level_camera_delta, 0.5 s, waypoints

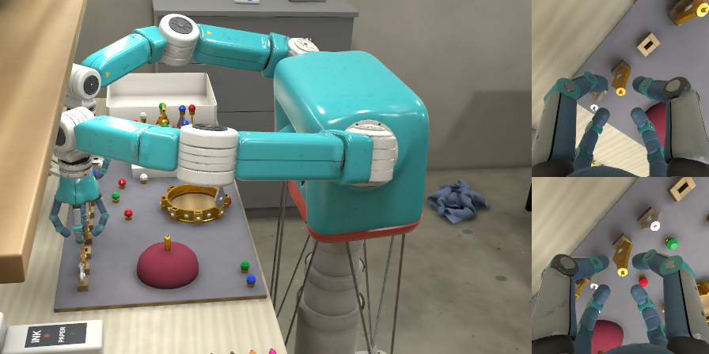R -361 702 1367, 1 100 0, 98 -1 18, 37, tips 0 -25 123, 25 0 123, 0 25 123, -25 0 123. L -322 714 1149, 0 100 0, -16 0 99, 39, tips 0 26 123, 26 0 123, 0 -26 123, -26 0 123. Base. Camera 819, 2 45 89, 100 -5 0

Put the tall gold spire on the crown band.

R501530502500499500484t500508500i490500500m500491500r510500500 L500500500500500500499t500501500i500500500m500500500r500500500 B500500500
